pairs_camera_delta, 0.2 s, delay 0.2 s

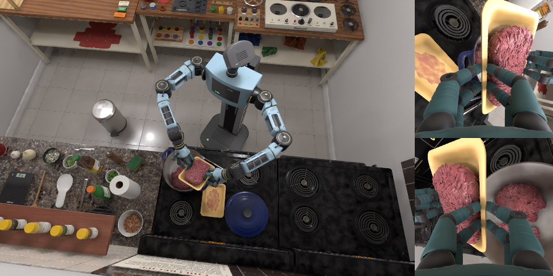R -115 166 1307, 28 85 44, -83 -1 55, 2, tips 19 -10 129, 19 8 130, -19 8 130, -19 -10 130. L 1 233 1279, -69 28 67, -55 -81 -22, 2, tips 19 10 130, 19 -8 130, -19 -8 130, -19 10 130. Base. Camera 1490, -1 -37 -93

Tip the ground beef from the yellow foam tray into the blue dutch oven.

R: position x=+0 y=-1 z=-1 rotation rx=+0.0 ry=+0.0 rz=+0.1 grip=-2 thumb thumb_x=+0 thumb_y=+18 thumb_z=-9 index index_x=+0 index_y=-28 index_z=-18 middle middle_x=+0 middle_y=-28 middle_z=-18 ring ring_x=+0 ring_y=+29 ring_z=-18 | L: position x=+1 y=+0 z=-1 rotation rx=-0.1 ry=+0.1 rz=+0.0 grip=-2 thumb thumb_x=+0 thumb_y=-19 thumb_z=-10 index index_x=+0 index_y=+28 index_z=-18 middle middle_x=+0 middle_y=+28 middle_z=-18 ring ring_x=+0 ring_y=-30 ring_z=-18 | base forward=+3 left=-4 turn_left=-0.3
